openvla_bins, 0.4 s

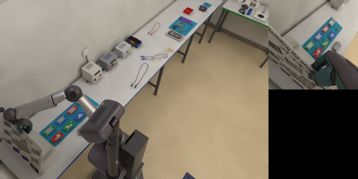R -720 268 1340, -35 83 44, 34 -32 88, 0, tips 16 43 124, 21 56 125, 5 54 125, -12 50 122, -28 52 109. Base. Camera 1612, 8 -61 -79

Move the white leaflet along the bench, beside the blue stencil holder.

125 149 154 128 128 128 0 128 128 128 128 128 128 128 128 128 128 128 128 128 128 128 128 128 128
